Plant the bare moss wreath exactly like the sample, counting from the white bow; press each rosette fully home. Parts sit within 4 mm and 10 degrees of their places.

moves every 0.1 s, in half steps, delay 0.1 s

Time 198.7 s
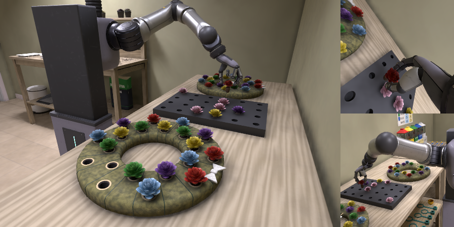C524 R563555449500600500593500464039t513513604i520565605m505564605r492534551e510485517

R441486349500536500500t500507500i500496500m500496500r500501498
R435494347500538500500
R426498353500538500500
R418498356498538500500
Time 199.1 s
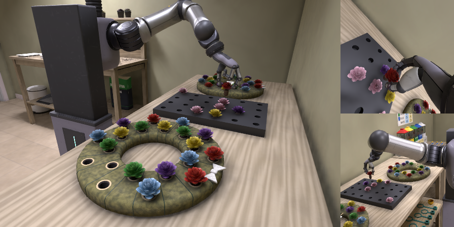C524 R553551421500600500583500444037t513514605i520564605m505564605r492535549e519485504

R409498361498538498500
R404498364498538498500e532528396
R395500370500538500500e527536393
R390500375500538500500
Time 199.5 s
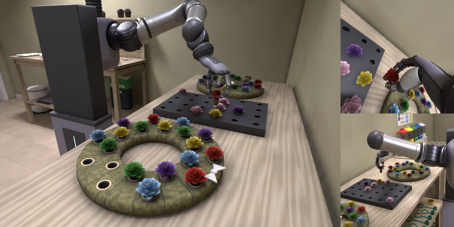C524 R538551397500600500568500427037t513514605i520563605m505563605r492535548e525487486

R383498383500538500500
R378498388498540500500t500508499i500495500m500495499r500501500
R372498396498540500500
R367498401498538500500
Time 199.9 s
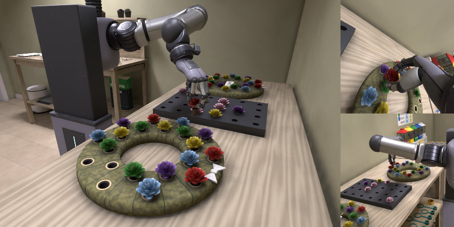C524 R518551376500600500549500413036t513514605i520563606m505563605r492535548e528495466

R362498408498538500500
R359500413498538500500
R355502420498538500500
R352506427500538500500e439572393
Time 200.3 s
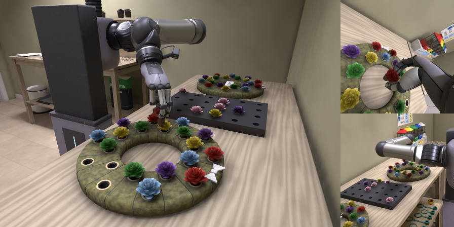C524 R494551359500600500528500404035t513514605i520562606m505562605r492536548e524507447

R354512435500536500500e431558403
R360518441498536500500e427544414
R376518452498530500500e433534431
R396514464498526500500e438530444
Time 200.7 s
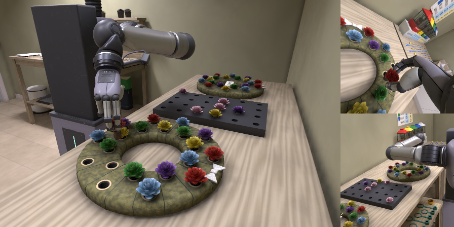C524 R470553348500600500507500400035t513515605i520562606m505562605r492536548e513519429

R421508475498520500500
R443504484498514500500
R467504491
R485506497
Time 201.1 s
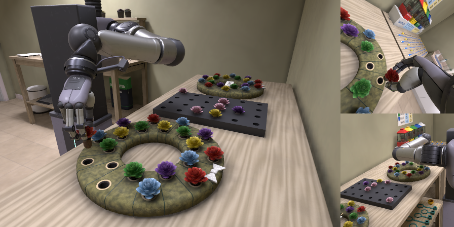C524 R456555343500600500496500400035t513515605i520562606m505562605r492536548e504523421

hold
Rt502508499
hold
hold
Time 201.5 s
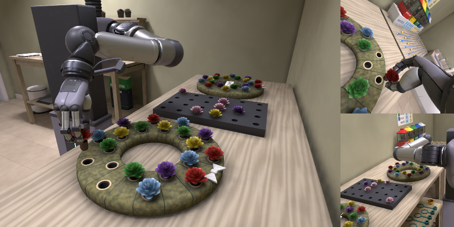C524 R455556342500600500495500400035t513515605i520562606m505562605r492536548e503523421

hold
R501498504
R501498506
hold
hold
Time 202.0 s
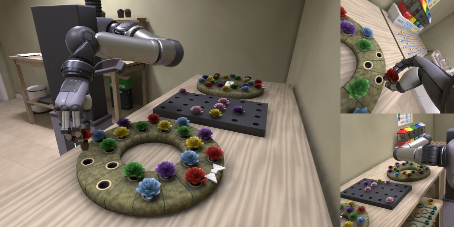C524 R456556342500600500495500400034t514515605i520562606m505562605r492536548e503523421

hold
Rt499508499
hold
R498500502
R498516500
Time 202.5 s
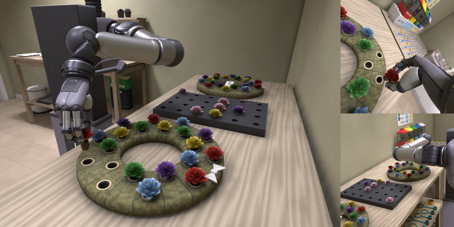C524 R456556343500600500495500400034t513515605i520562606m505562605r492536548e503523421

R496534499
R496548499
R496552501
R498546502
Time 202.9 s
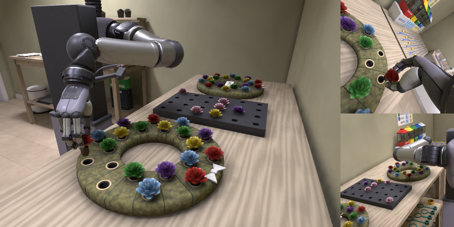C524 R455560342500600500495500400034t513515605i520562606m505562605r492536548e503524421

R499538504
R498528502
R498520502
Rt502509499i499496499
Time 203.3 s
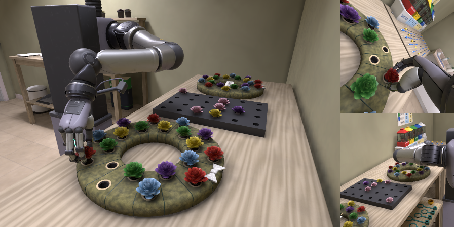C524 R455568342500600500495500400037t513513605i520563606m505563606r492536548e503526421

hold
hold
hold
hold
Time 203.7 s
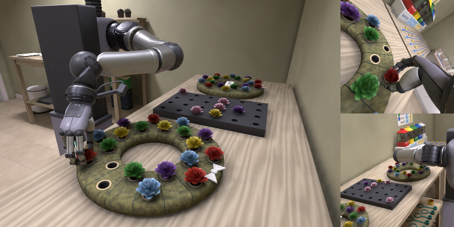C524 R455569342500600499495499400039t514512605i520564606m505563606r492536548e503526421

Rt500506500i500497500m500498500
R498498502t500501500i500499500m500499500
Rt500499500i500501500m500501500
R498496502t500498500i500503500m500503500
R499494504t500497500i500504500m500504500
R499490504t500494500i500508500m500509500r500499502
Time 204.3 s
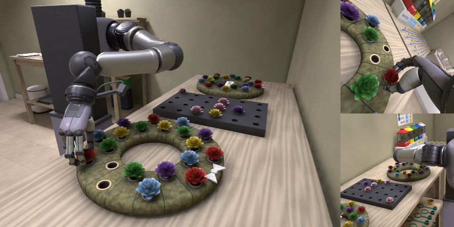C524 R455569342500600500495500400045t514508605i521567606m505566606r492536548e503526421

R500480502t499494499i499508499m500509499r500499504
R500468502t499497499r500499505
R508452506r500499504e504492501
R521440512500496500500i500501500m500501500r500499503
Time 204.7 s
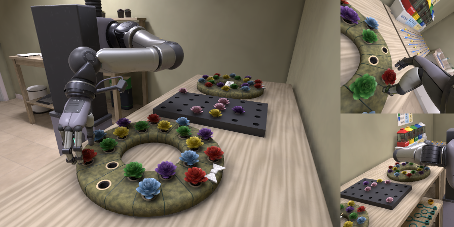C524 R455566342500600500495500400059t513503604i520575605m505575605r492534553e503525421

R550440523500490500500
R582446537500484500500
R612464551500478500500r500500501
R633478562500474500500
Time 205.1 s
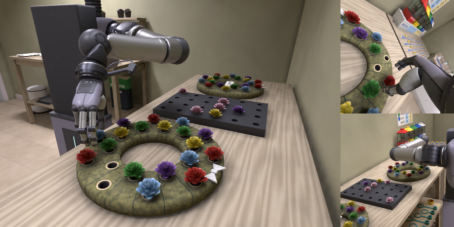C524 R465557346500600500501500400059t513504604i520576605m505575605r492533555e508522425

R643490568500472500500
R646496574500470500500
R645498578502470500500
R642498583502470500500e545432611
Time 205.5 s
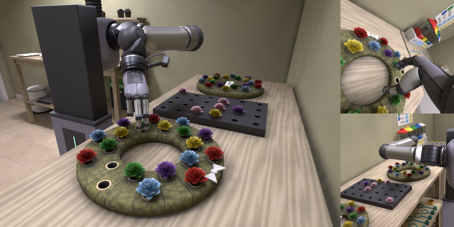C524 R486555356499600499516499401059t513504604i520575605m505575605r492534556e521513440

R640498585502470500500
R639498590500470498500
R636496592500470498500
R635496597500470500500
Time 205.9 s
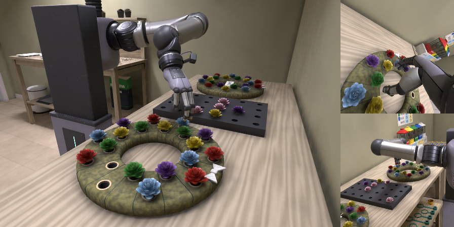C524 R514555372500600499535499406059t513504604i520575605m505575605r492534556e528501459

R632498602500470500500
R628500604500470500500
R623508608500472500500
R617516609502472500500
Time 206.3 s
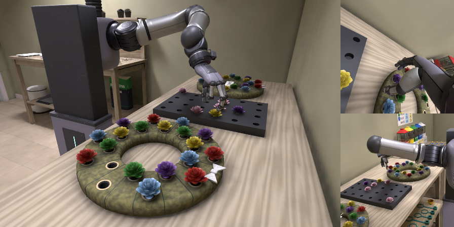C524 R534555387500600499549499413059t513504604i520575605m505575605r492534556e528494478

R610530606502472500500
R601538602502474500500
R586538591500478500500
R571530578500482500500
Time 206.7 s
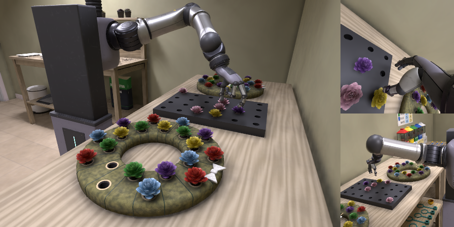C524 R554560405500600500563500422059t513504604i520575605m505575605r492534556e526491491

R552518560500486498500
R536508543500490498500
R520506524
R507506511500496500500
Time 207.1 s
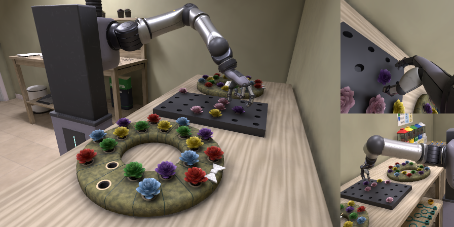C524 R565564417500600499570499429059t513504604i520575605m505575605r492534556e524491496

R500506502
hold
hold
hold
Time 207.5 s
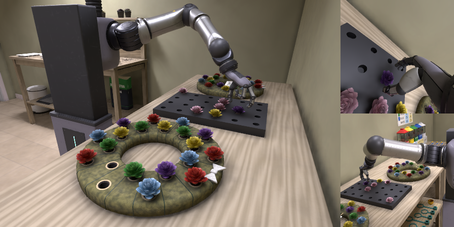C524 R566565418500600499571500430059t513504604i520575605m505575605r492534556e524491497

hold
hold
hold
R496498499
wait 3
R496520501t499506500i500495500m500496500
R497540503t499507500m500495500
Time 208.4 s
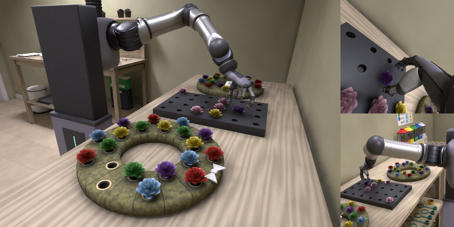C524 R565565417500600499571500430059t513504604i520575605m505575605r492534556e524491496

R497540503i500495500m500495500
R498524502t500505500i500495500m500495500
Rt500505500i500495500m500495500
Ri500495500m500495500
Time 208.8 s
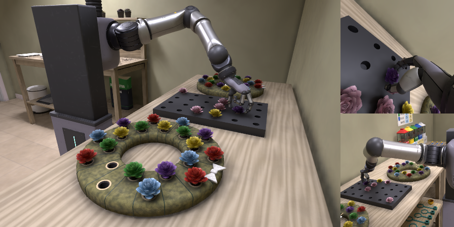C524 R565571418500600499571500430047t512510604i520569605m505570605r492534556e525493495

Rt500499500i501500500m500495500
Rt500502500i500499500m500499500
Rt501507500i499497500m500498500r500500498
R498496500t501509500
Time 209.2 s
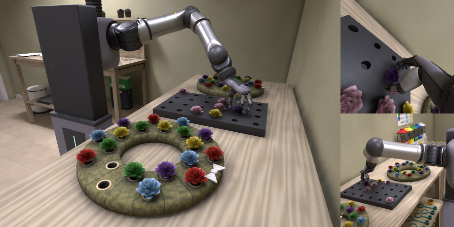C524 R565571418500600499571500430043t512511604i520567605m505566605r492534556e525494495

R498480500i500496499m500497499r500500497
R498462500t500507499i500495500m500496499
R493438497500502500500r500500498
R485420489500504500500r500500498
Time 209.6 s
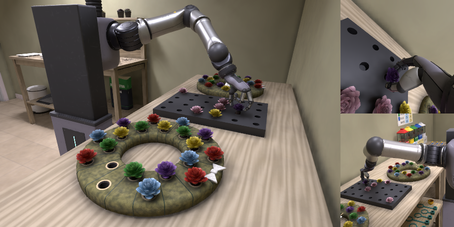C524 R565568417500600499571500430040t513514605i520566605m505566605r492534553e525492496

R463412465500510500500e492476500
R441416439500518500500r500500498e498482484
R413438413500526500500e508492461
R395464397502532500500e515500441
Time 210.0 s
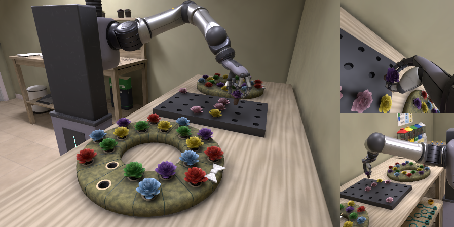C524 R559553411500600499566500425039t512514604i520566606m505565605r492534550e523488496

R382486387500534500500t500507499i500496499m500496499r500501499e520510424
R378496386500534500500e521520411
R374498387498534500500
R373498389500534500500
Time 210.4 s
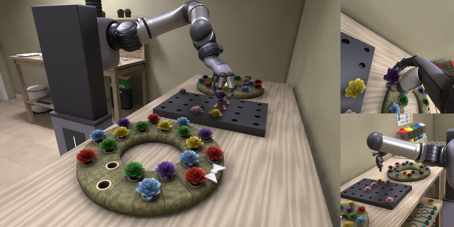C524 R539551391500600500550500413037t512515604i520565605m506565605r492534549e526489484

R369498392500536500500r500501499
R369498394500536500500
R368498397498536500500
R367500401498534500500
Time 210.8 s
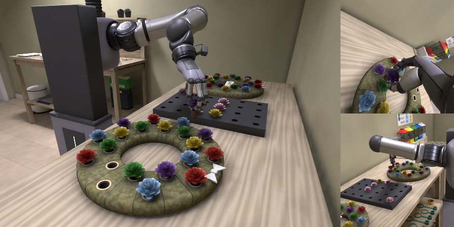C524 R517551372500600501530501405037t512515604i520565605m506564605r492535548e528495466

R365504403498534500500
R364508406498534500500
R367512409498534500500
R372518416498532500500e439570395
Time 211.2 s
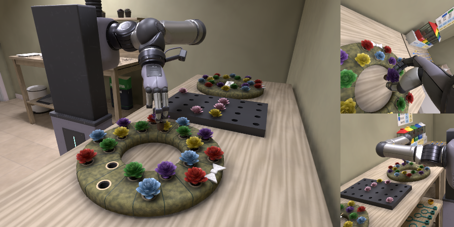C524 R497551357500600500513500401036t512515604i520564605m506564605r492536548e524508446

R387518427498528500500e437552412
R404514440498524500500
R429506457498518500500t501507500i500496500
R450502470498512500500
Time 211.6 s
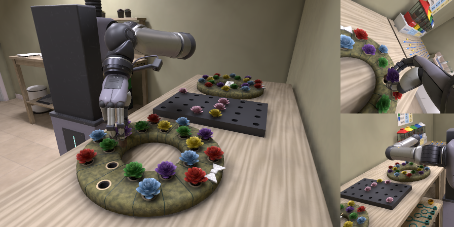C524 R477555343500600500496500400036t512515604i520564605m506564605r492536548e514518430

R472504484
R487506495500504500500
R496504501
hold
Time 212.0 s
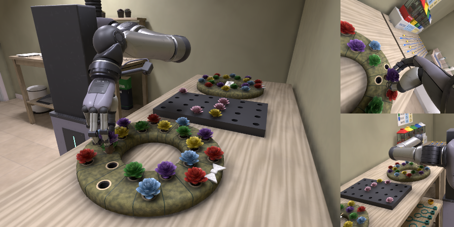C524 R470556339500600500490500401036t512516605i520564605m506564605r492536548e509520425

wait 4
R501498504
hold
hold
R499498504
hold
hold
R499516504
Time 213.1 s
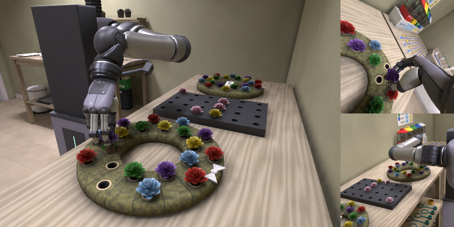C524 R470556339499600500490500401035t512516605i520564605m506564605r492536548e509520426

R499534504
R499550504
R498552502
R498546502
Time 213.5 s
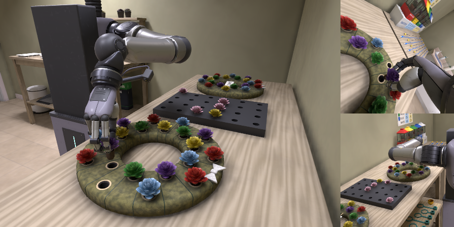C524 R470561339500600500490500401035t512516605i520564605m506564605r492536548e509521426

R498540502
R498528502
R498518502
R498510502t502508498m499497500
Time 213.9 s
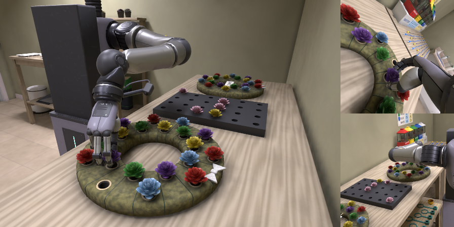C524 R470568339500600500490500401037t512515605i521565605m506565605r492536548e509523426

hold
hold
hold
hold
